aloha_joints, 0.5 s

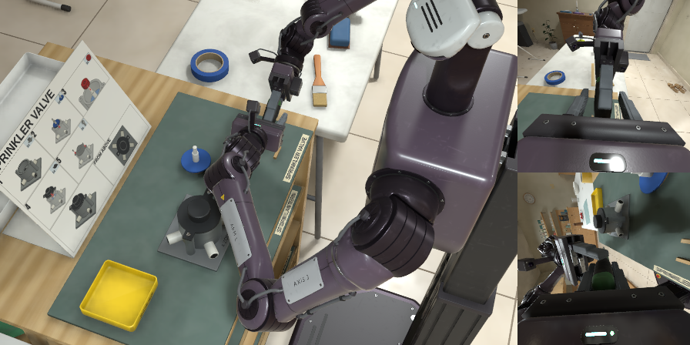R joints 79 74 -116 100 -19 52 -51, 414 -193 186, -2 93 -37, 1 -37 -93, 29. L joints 34 17 -58 92 -44 -4 -146, 416 -200 194, 1 -92 -38, -100 -1 0, 56. Torso joints 818. Base. Camera 91 801 1434, 19 -55 -81, -94 -35 1
[0.591, 0.288, -1.011, 1.603, -0.766, -0.069, -2.556, 0.51, 1.387, 1.296, -2.021, 1.748, -0.331, 0.907, -0.898, 0.26, 0.818, 0.000, 0.000, 0.000]

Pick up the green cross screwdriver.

[0.521, 0.539, -0.896, 1.856, -0.813, -0.041, -2.454, 0.69, 1.409, 1.324, -1.998, 1.816, -0.375, 0.822, -0.796, 0.00, 0.818, 0.000, 0.000, 0.000]
